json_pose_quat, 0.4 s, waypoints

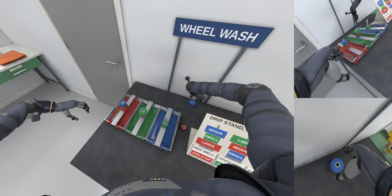R 600 -469 63, 11 0 -99, 1 -100 0, 75, tips 15 2 124, 24 92 125, 7 92 126, -10 41 66, -21 39 59. L 504 343 166, -10 -34 -93, -50 83 -25, 60, tips 15 -9 124, 21 -84 125, 4 -84 125, -13 -84 122, -27 -86 109. Base. Head -8 50. Camera 127 -10 714, 64 -9 -77, -14 -99 0
{"right": {"position": [0.600, -0.469, 0.063], "rotation": [0.000, -0.999, -0.005, -0.053], "gripper": 0.075, "thumb": [0.015, 0.002, 0.124], "index": [0.024, 0.092, 0.125], "middle": [0.007, 0.092, 0.126], "ring": [-0.010, 0.041, 0.066], "little": [-0.021, 0.039, 0.059]}, "left": {"position": [0.504, 0.343, 0.166], "rotation": [0.095, 0.249, -0.951, 0.155], "gripper": 0.060, "thumb": [0.015, -0.009, 0.124], "index": [0.021, -0.084, 0.125], "middle": [0.004, -0.084, 0.125], "ring": [-0.013, -0.084, 0.122], "little": [-0.027, -0.086, 0.109]}, "base": [0.000, 0.000, 0.000], "head": [-0.138, 0.873]}

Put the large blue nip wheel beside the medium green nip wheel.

{"right": {"position": [0.601, -0.469, 0.018], "rotation": [0.001, -0.999, -0.005, -0.053], "gripper": 0.074, "ring": [-0.010, 0.041, 0.065]}, "left": {"position": [0.504, 0.343, 0.167]}}
